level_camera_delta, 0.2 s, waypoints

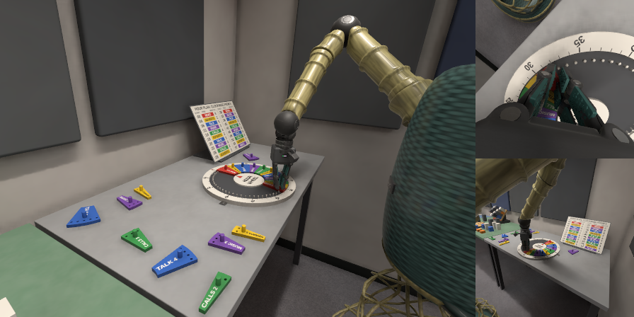R 178 381 821, -1 100 -1, -100 -1 -8, 10. Camera 417, 2 33 94, 100 -5 0

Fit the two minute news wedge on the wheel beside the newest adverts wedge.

R500500500500500500508
